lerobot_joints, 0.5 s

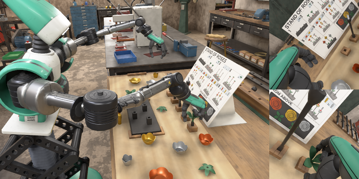R joints 99 37 -92 80 62 -60 50, 683 -161 76, 0 0 -100, 100 1 0, 36, tips 15 12 125, 15 82 125, 6 44 75, -10 40 66, -21 39 59. L joints 110 61 -83 81 94 -67 -4, 630 321 215, 0 0 -100, -91 41 0, 43, tips 15 -18 124, 24 -76 125, 6 -75 125, -10 -40 66, -21 -39 59. Torso joints 187. Base. Camera 360 -895 598, 9 89 -44, 99 -12 -4
{"right_j1.pos": 99.5, "right_j2.pos": 37.4, "right_j3.pos": -92.1, "right_j4.pos": 79.5, "right_j5.pos": 61.7, "right_j6.pos": -60.1, "right_j7.pos": 49.6, "right_grip.pos": 37, "right_thumb_x.pos": 15.2, "right_thumb_y.pos": 11.8, "right_thumb_z.pos": 124.5, "right_index_x.pos": 15.3, "right_index_y.pos": 81.6, "right_index_z.pos": 125.3, "right_middle_x.pos": 6.3, "right_middle_y.pos": 43.8, "right_middle_z.pos": 74.7, "right_ring_x.pos": -9.7, "right_ring_y.pos": 40.4, "right_ring_z.pos": 66.3, "right_little_x.pos": -20.9, "right_little_y.pos": 38.8, "right_little_z.pos": 59.4, "left_j1.pos": 109.7, "left_j2.pos": 60.6, "left_j3.pos": -83.5, "left_j4.pos": 80.8, "left_j5.pos": 94.3, "left_j6.pos": -67.3, "left_j7.pos": -3.6, "left_grip.pos": 45, "left_thumb_x.pos": 14.6, "left_thumb_y.pos": -17.9, "left_thumb_z.pos": 124.2, "left_index_x.pos": 23.7, "left_index_y.pos": -75.9, "left_index_z.pos": 125.4, "left_middle_x.pos": 6.1, "left_middle_y.pos": -75.4, "left_middle_z.pos": 125.2, "left_ring_x.pos": -10.2, "left_ring_y.pos": -40.2, "left_ring_z.pos": 66.1, "left_little_x.pos": -21.3, "left_little_y.pos": -39.2, "left_little_z.pos": 59.3, "t1.pos": 187.2, "forward.pos": 0.0, "left.pos": 0.0, "turn_left.pos": 0.0}

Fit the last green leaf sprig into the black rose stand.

{"right_j1.pos": 99.1, "right_j2.pos": 37.4, "right_j3.pos": -92.1, "right_j4.pos": 79.4, "right_j5.pos": 61.4, "right_j6.pos": -59.8, "right_j7.pos": 49.7, "right_grip.pos": 34, "right_thumb_x.pos": 15.2, "right_thumb_y.pos": 14.8, "right_thumb_z.pos": 124.5, "right_index_x.pos": 15.3, "right_index_y.pos": 78.6, "right_index_z.pos": 125.2, "right_middle_x.pos": 6.3, "right_middle_y.pos": 43.8, "right_middle_z.pos": 74.8, "right_ring_x.pos": -9.8, "right_ring_y.pos": 40.9, "right_ring_z.pos": 66.2, "right_little_x.pos": -20.7, "right_little_y.pos": 38.8, "right_little_z.pos": 59.4, "left_j1.pos": 109.7, "left_j2.pos": 60.7, "left_j3.pos": -83.5, "left_j4.pos": 80.8, "left_j5.pos": 94.3, "left_j6.pos": -67.3, "left_j7.pos": -3.6, "left_grip.pos": 45, "left_thumb_x.pos": 14.7, "left_thumb_y.pos": -17.6, "left_thumb_z.pos": 124.2, "left_index_x.pos": 23.7, "left_index_y.pos": -75.9, "left_index_z.pos": 125.4, "left_middle_x.pos": 6.1, "left_middle_y.pos": -75.4, "left_middle_z.pos": 125.1, "left_ring_x.pos": -10.3, "left_ring_y.pos": -40.3, "left_ring_z.pos": 66.1, "left_little_x.pos": -21.0, "left_little_y.pos": -39.1, "left_little_z.pos": 59.3, "t1.pos": 187.2, "forward.pos": -0.1, "left.pos": 0.0, "turn_left.pos": 0.0}
